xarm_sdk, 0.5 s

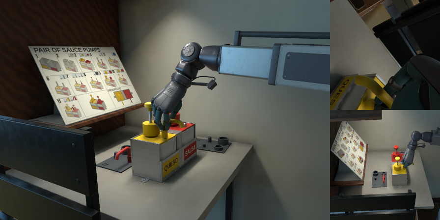R 701 -94 166, 30 -27 -92, 28 94 -18, 1, tips 15 37 122, 22 49 119, 5 57 123, -8 28 65, -17 31 57. Base. Camera 385 603 388, 40 -89 -22, -91 -41 -3
arm.set_servo_cartesian([701.4, -94.4, 166.2, -168.7, 20.9, 167.7])
arm.set_gripper_position(13)
arm.move_thumb(14.8, 36.8, 121.6)
arm.move_index(22.2, 49.4, 119.5)
arm.move_middle(5.5, 57.1, 123.2)
arm.move_ring(-7.9, 28.3, 64.7)
arm.move_little(-16.7, 31.3, 56.7)
base.move(0.0, 0.0, 0.0)

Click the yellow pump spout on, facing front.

arm.set_servo_cartesian([701.7, -93.8, 162.4, -168.7, 20.9, 167.8])
arm.set_gripper_position(0)
arm.move_thumb(13.4, 46.5, 118.1)
arm.move_index(22.1, 48.9, 119.7)
arm.move_middle(5.0, 45.3, 117.3)
arm.move_ring(-8.1, 28.4, 63.7)
arm.move_little(-15.9, 31.0, 58.0)
base.move(0.1, 0.0, 0.0)
